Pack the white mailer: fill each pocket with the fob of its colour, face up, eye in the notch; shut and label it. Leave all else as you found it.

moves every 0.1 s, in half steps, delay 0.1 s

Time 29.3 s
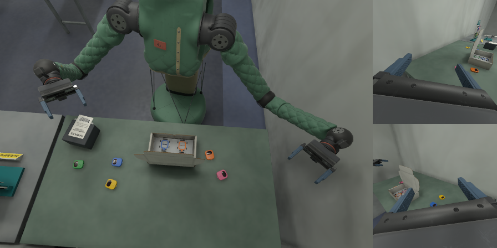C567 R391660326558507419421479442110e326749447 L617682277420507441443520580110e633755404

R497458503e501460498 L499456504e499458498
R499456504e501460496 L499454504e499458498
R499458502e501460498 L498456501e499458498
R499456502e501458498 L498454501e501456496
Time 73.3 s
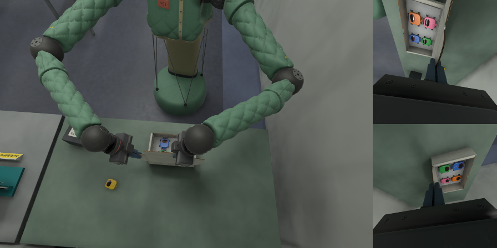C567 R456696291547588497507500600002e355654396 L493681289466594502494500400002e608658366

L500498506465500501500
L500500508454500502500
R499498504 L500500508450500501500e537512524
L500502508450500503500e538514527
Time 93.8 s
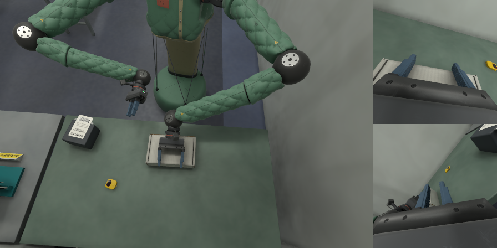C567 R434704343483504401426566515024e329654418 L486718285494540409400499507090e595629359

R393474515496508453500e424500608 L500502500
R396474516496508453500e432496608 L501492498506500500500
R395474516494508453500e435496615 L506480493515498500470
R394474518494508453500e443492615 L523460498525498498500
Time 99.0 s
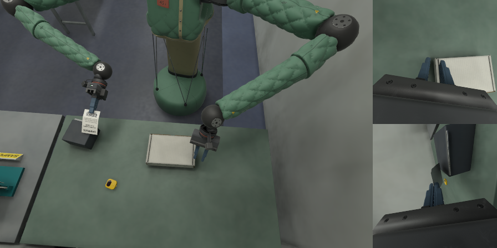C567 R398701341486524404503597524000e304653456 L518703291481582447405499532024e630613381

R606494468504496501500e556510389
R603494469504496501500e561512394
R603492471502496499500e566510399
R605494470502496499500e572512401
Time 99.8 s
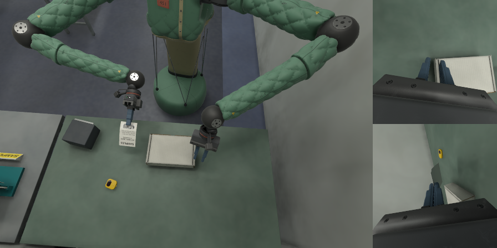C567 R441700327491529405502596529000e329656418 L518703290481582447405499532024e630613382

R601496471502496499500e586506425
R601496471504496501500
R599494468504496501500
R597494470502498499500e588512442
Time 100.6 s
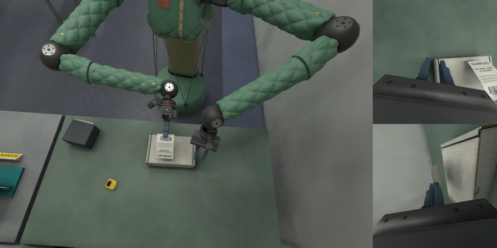C567 R483699313495534406501594534000e364658391 L518703290481582447405499532024e630613382

R511496499e517504492
R502496501e507508498
Re504508499
hold
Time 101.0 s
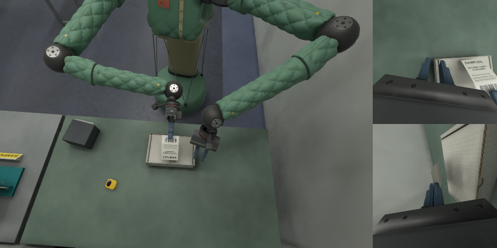C567 R487699312496534406501594534000e367658389 L518703291481582447405499532024e630613382

hold
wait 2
R497496503
R495496503
hold
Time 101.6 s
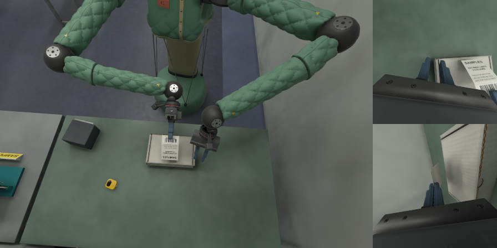C567 R487699312496534406501594534000e367658390 L518703291481582447405499532024e630613382

hold
hold
R500518506 L474502504
R499540510 L447506507
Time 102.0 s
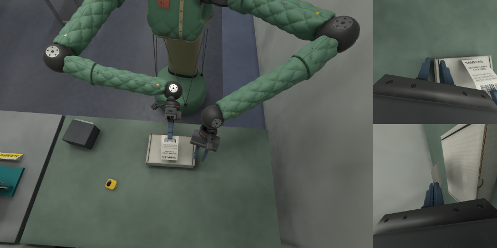C567 R486700312496534406501594534000e367659390 L516703291481582447405499532024e629613380

R497550512502498501500 L424510507499498498500
R497544512e506526502 L414512506e421502446
R499542512502500499500e508524500 L411514508498498499500e417504447
R501538513504500499500 L417518509e423512453
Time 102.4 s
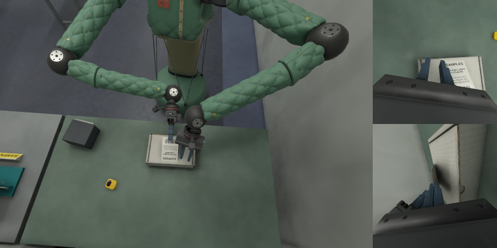C567 R486710314497535406501594535000e367664391 L500706291483582446405500531024e618613373

R501530511 L431528511
R500520508502500501500 L448536509
R501510504 L465534505
R499500502 L481526503
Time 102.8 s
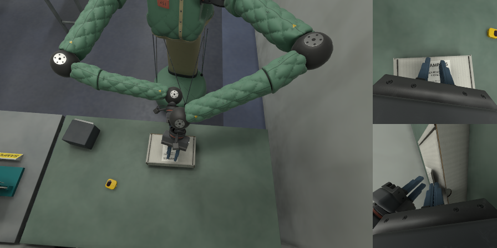C567 R487717315497537407501593537000e368668391 L487714293483582446405500530024e605615365

L491520504
L497516503
hold
L499502502500498500500
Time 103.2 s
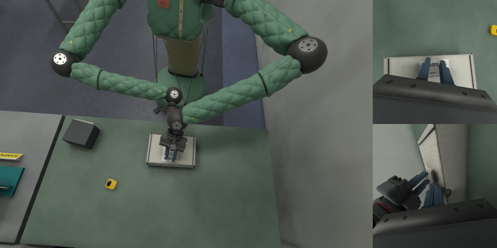C567 R487717315497537407501593537000e368668391 L485718293483582445405500530023e603619364

hold
hold
R498496501500500500510
R497494503500500500509 L498504501
R498492508
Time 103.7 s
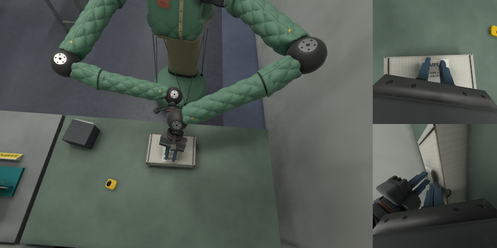C567 R487717315497537407501593537000e368668391 L485718293483582445404500530023e603619363

R499498518
R500494539502500501500
R501492558 L500504500
R502496556e497506503
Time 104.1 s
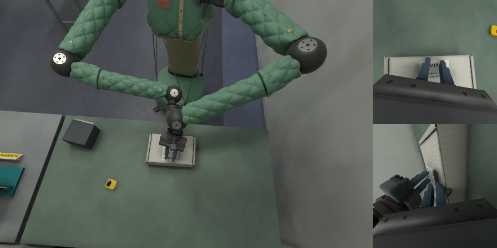C567 R487716319497537407501593537008e367668391 L485718293483582445404500529023e602619363

R501504544e499506502
R502524525e503518503
R500538506e507528504
R499534496e505524503
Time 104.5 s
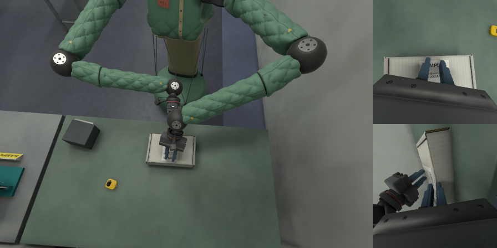C567 R487718328497537407501593537008e367670392 L485718293483582445404500530023e602619363

R497522489e506516502 L501504504501500498500
R498508491 L501504521507500496500
R498500493 L501506542514500495500
L502508556520502493500
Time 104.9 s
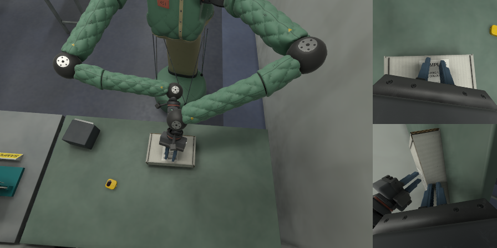C567 R487723326497537407501593537008e368673393 L485718294484583446404500529023e602618363

L503510561520502493500e486488496
L502510563523500492500e485488496
L502510565523500492500
R499498498 L503512561523500492500
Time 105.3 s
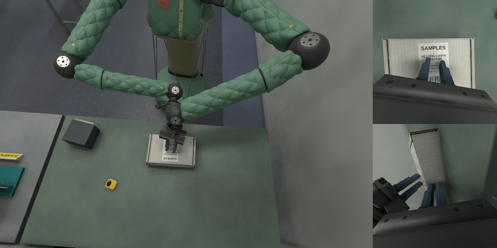C567 R487723326497537407501593537008e368673393 L486718305487590457404500529023e602615364

L503512559520502493500
L501512544516502494500
L502512533512502495500
hold
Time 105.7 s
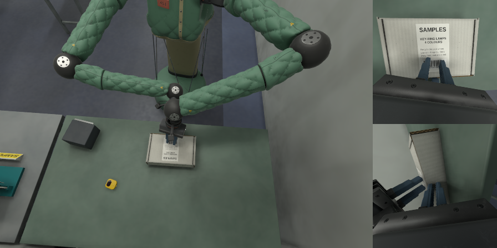C567 R487723326497537407501593537008e368673393 L486718315490594469404500529023e602613364

hold
hold
L500510508
R496496499500500500540 L502506509502500499540
R493490519500500500540 L508484508501500498540
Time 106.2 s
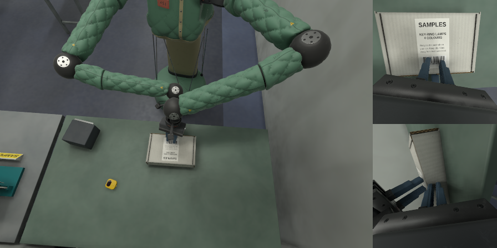C567 R487723326497537407501593537008e368673393 L486718316491595471405500530023e602613364

R484478539500500500540e481492509 L519458505496500499540e518482511
R461458546500500500540e458478518 L545434503486500505540e552474530
R437442535500500500540e437464529 L571424504480500507527
R427440526500500500538e426462536 L586428504478500507500
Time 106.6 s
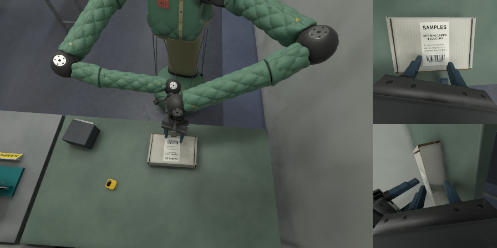C567 R483719332497537407501593537052e363671395 L491711317490594467404500530063e609609369

R427442520e428460539 L585432500476500506500
R436452514e436468537 L571442498478500507500
R445460512e450472532 L561448497482500506500
R464472509 L539464500487500503500
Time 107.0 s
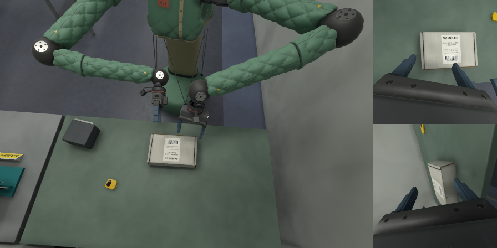C567 R466706337497538407501593538090e345660404 L511695317484585449405500530090e634608386

R478482505 L522478502491500502500
R489490503 L510490501
hold
hold
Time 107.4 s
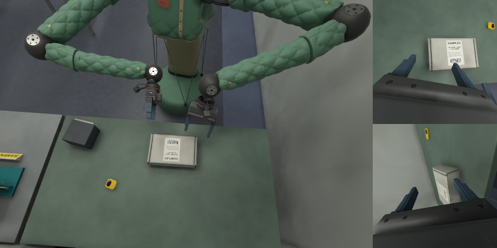C567 R462703337497538407501593538090e342659406 L515692316483582445405500530090e638608390

L499496504
hold
hold
L497496503
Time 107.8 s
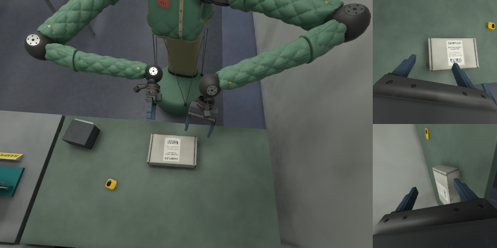C567 R462703337497538407501593538090e342659406 L516691316483582445405500530090e638608390

hold
R498498501
hold
hold
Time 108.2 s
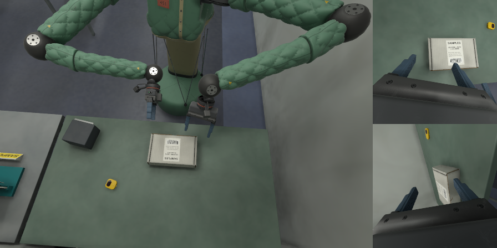C567 R462703337497538407501593538090e342659406 L515691317483582445405500530090e638608390

hold
hold
hold
hold
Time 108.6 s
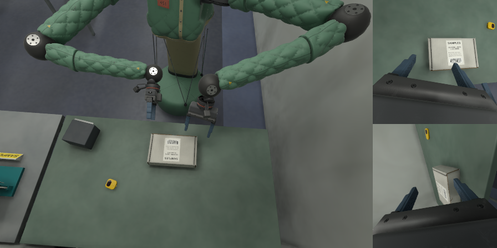C567 R462703337496538407501593538090e342659406 L515691317483582445405500530090e638608390

done
